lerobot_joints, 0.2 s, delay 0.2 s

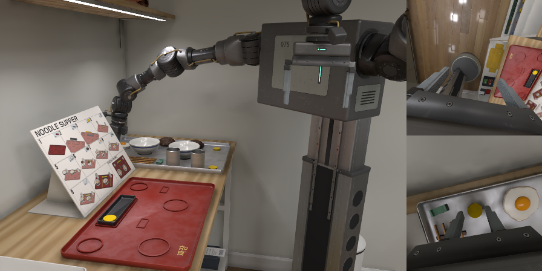R joints 74 66 -123 46 -36 17 -50, 438 -787 840, 17 -17 -97, -70 -71 0, 48. L joints 137 39 -107 139 -71 34 -128, 359 236 1206, 0 0 -100, 66 -75 0, 110. Torso joints 815. Base. Camera 979 697 1324, -56 -79 -26, -82 57 2
{"right_j1.pos": 74.3, "right_j2.pos": 66.2, "right_j3.pos": -123.2, "right_j4.pos": 45.5, "right_j5.pos": -36.3, "right_j6.pos": 17.3, "right_j7.pos": -49.8, "right_grip.pos": 44, "left_j1.pos": 137.2, "left_j2.pos": 38.6, "left_j3.pos": -106.7, "left_j4.pos": 138.9, "left_j5.pos": -70.7, "left_j6.pos": 34.1, "left_j7.pos": -127.8, "left_grip.pos": 100, "t1.pos": 815.2, "forward.pos": 0.0, "left.pos": 0.0, "turn_left.pos": 0.0}

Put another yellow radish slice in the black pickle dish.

{"right_j1.pos": 70.2, "right_j2.pos": 64.1, "right_j3.pos": -122.5, "right_j4.pos": 42.0, "right_j5.pos": -33.5, "right_j6.pos": 19.0, "right_j7.pos": -48.6, "right_grip.pos": 44, "left_j1.pos": 137.2, "left_j2.pos": 38.7, "left_j3.pos": -106.7, "left_j4.pos": 139.0, "left_j5.pos": -70.7, "left_j6.pos": 34.1, "left_j7.pos": -127.8, "left_grip.pos": 100, "t1.pos": 815.2, "forward.pos": 0.0, "left.pos": 0.0, "turn_left.pos": 0.0}
